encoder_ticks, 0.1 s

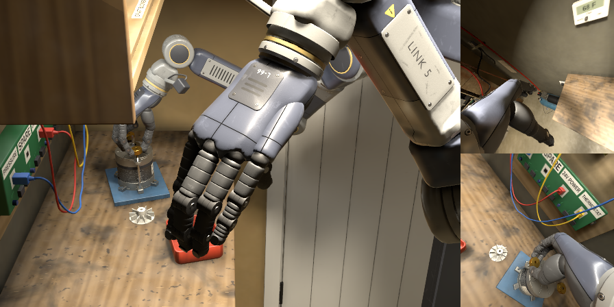R joints 82 48 -48 90 50 -84 -15, 451 -503 993, 0 0 -100, 100 -9 0, 15, tips 15 31 124, 24 62 125, 6 61 125, -10 43 56, -22 42 51. L joints 23 104 -28 51 33 -109 27, 627 278 1353, 4 -8 -100, -93 -36 -1, 96, tips 15 12 123, 21 -106 124, 4 -106 125, -13 -107 122, -28 -104 102. Torso joints 632. Base. Camera 850 722 1678, -40 -78 -48, -89 46 0
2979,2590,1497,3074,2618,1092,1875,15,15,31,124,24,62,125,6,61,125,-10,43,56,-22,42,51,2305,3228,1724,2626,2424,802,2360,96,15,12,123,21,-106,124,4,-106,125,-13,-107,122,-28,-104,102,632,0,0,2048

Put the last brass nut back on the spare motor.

2982,2581,1493,3074,2612,1099,1870,1,16,49,118,22,53,122,6,51,121,-10,43,56,-22,42,51,2305,3228,1724,2626,2424,803,2360,96,15,12,123,21,-106,124,4,-106,125,-13,-107,122,-28,-104,102,632,0,0,2048
